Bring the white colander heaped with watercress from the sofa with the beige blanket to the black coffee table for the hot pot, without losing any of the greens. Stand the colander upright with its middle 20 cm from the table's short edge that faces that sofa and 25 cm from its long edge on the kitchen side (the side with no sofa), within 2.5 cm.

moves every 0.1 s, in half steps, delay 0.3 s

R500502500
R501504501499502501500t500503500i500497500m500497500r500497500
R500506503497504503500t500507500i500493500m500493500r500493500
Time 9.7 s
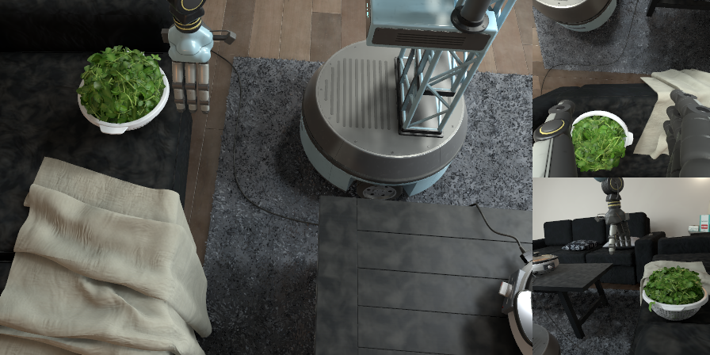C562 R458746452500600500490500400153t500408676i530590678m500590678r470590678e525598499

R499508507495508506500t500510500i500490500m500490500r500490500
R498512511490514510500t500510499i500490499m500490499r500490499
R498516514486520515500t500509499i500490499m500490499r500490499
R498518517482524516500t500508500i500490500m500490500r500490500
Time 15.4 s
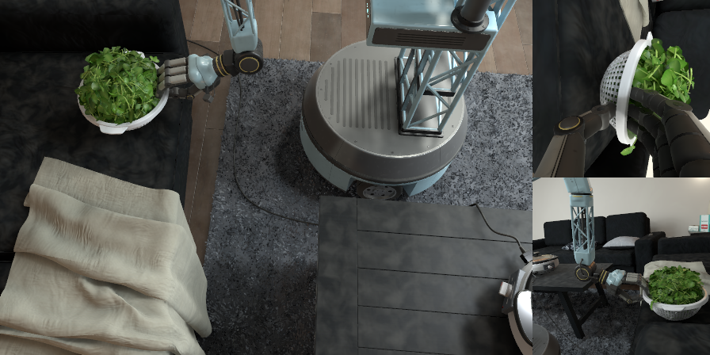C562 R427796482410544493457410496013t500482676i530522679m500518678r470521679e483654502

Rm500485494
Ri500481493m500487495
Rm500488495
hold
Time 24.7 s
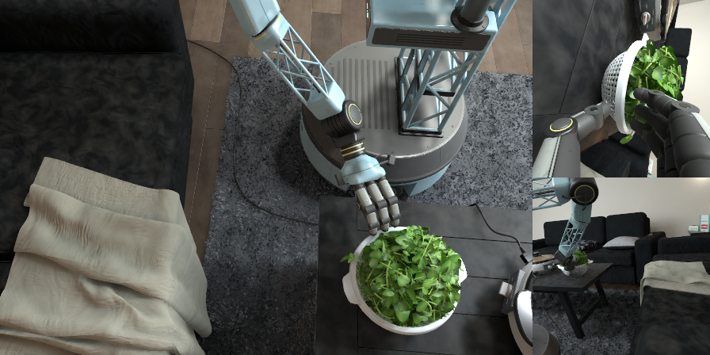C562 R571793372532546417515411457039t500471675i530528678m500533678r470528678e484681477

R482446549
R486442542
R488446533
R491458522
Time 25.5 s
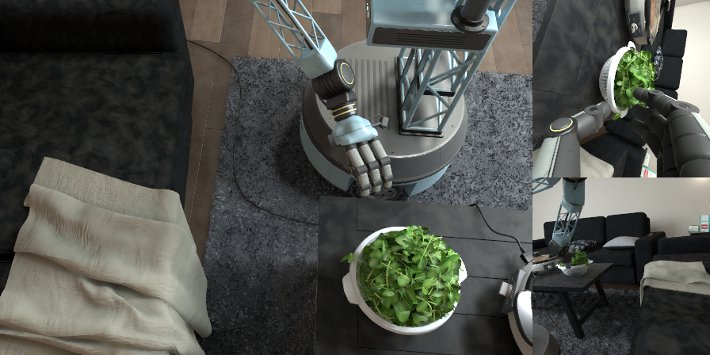C562 R564775389532546417515411457034t500471675i530528678m500528678r470528678e481663498

hold
hold
hold
hold
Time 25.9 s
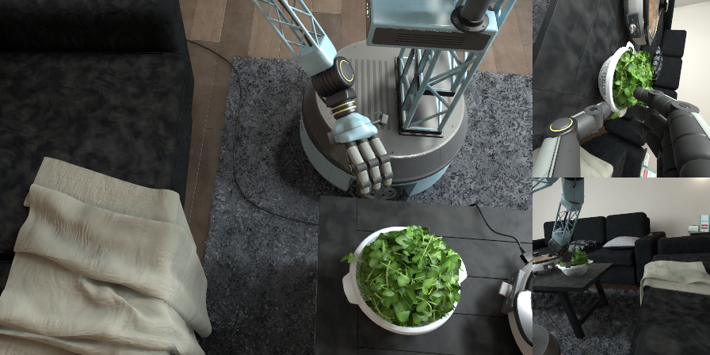C562 R564774389532546417515411457034t500471675i530528678m500528678r470528678e481662500

hold
hold
hold
hold
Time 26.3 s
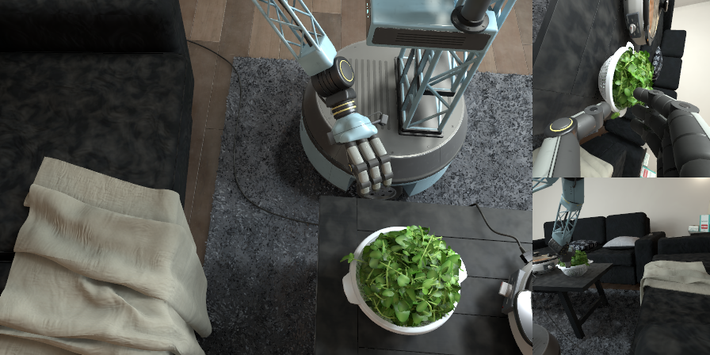C562 R564774389532546417515411457034t500471675i530528678m500528678r470528678e481662500

hold
hold
hold
hold
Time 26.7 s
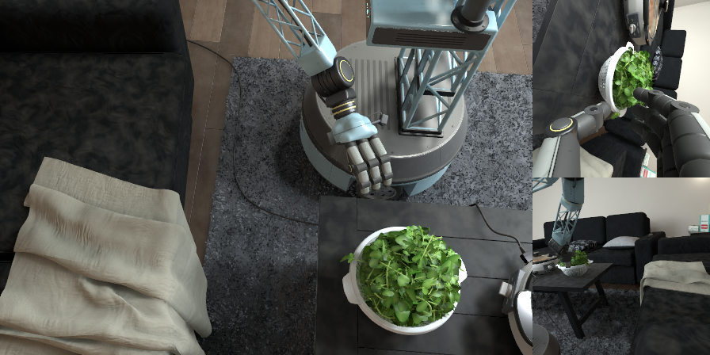C562 R564774389532546417515411457034t500471675i530528678m500528678r470528678e481662500

done
